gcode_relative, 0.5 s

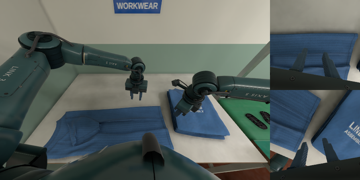R 389 -171 165, 15 1 -99, 78 -62 11, 37. L 464 53 148, 0 1 -100, -3 -100 -1, 38. Base. Head 8 44. Camera 111 11 553, 71 10 -69, 14 -99 0

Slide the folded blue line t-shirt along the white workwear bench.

T1 G91 G1 X-39.5 Y6.3 Z-37.8 A0.5 B3.8 C-18.3 S37.2
T2 G91 G1 X13.5 Y-74.0 Z-30.5 A-0.3 B-0.1 C6.6 S38.0
